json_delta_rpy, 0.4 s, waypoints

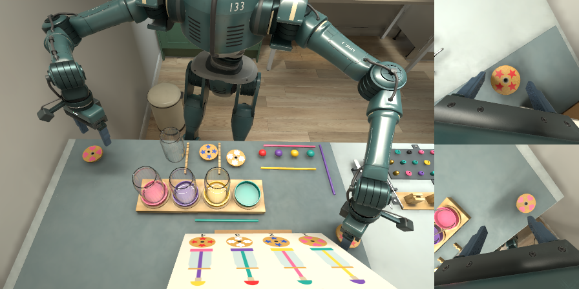R 483 -291 164, 17 -4 -98, -26 -97 0, 86. L 554 528 55, 18 29 -94, 85 -52 0, 88. Base. Camera 770 156 726, -52 -11 -84, -24 97 2

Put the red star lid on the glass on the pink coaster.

{"right": {"position": {"x": 0.3, "y": 0.3, "z": -0.1}, "rotation": {"roll": 0.0, "pitch": 0.0, "yaw": 0.1}}, "left": {"position": {"x": -0.3, "y": 0.0, "z": -22.7}, "grip": 0.72}}
